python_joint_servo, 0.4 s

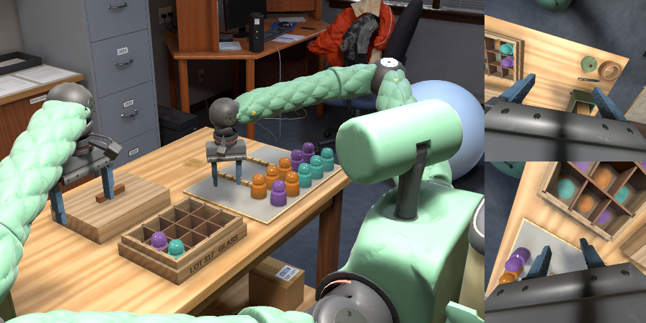R joints 121 55 -115 117 -74 83 -75, 673 -263 127, 0 0 -100, 73 68 0, 56. L joints 127 57 -98 116 118 -103 60, 610 277 326, 0 0 -100, 0 100 0, 110. Torso joints 492. Base. Camera -214 875 883, 53 -73 -43, -81 -58 -2
right.servo_j([2.119, 0.957, -2.001, 2.048, -1.290, 1.454, -1.316])
right.gripper.move(0.056)
left.servo_j([2.221, 1.003, -1.705, 2.017, 2.063, -1.790, 1.046])
left.gripper.move(0.110)
torso.move(0.492)
base.move(0.000, 0.000, 0.000)

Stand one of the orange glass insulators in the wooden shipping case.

right.servo_j([2.153, 1.120, -2.036, 2.033, -1.330, 1.522, -1.475])
left.servo_j([2.221, 1.002, -1.705, 2.016, 2.063, -1.791, 1.046])
